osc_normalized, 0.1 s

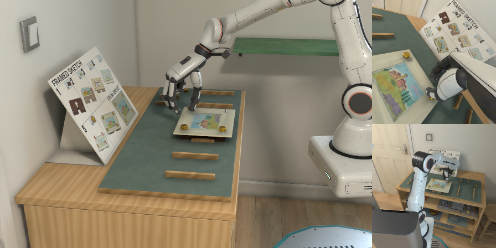R 619 -198 75, 0 0 -100, 96 27 0, 34, tips 23 37 177, 33 93 178, 9 93 178, -14 58 93, -30 55 85. Base. Camera 709 1332 664, -6 -92 -39, -100 7 -1

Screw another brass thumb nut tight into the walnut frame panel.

[0.000, 0.000, 0.000, 0.000, 0.000, 0.000, 0.55, 0.000, 0.000, 0.000, 0.000, 0.000, 0.000, 0.000, 0.000, 0.000, 0.000, 0.000, 0.000, 0.000, 0.000, 0.000, 0.000, 0.000, 0.000]
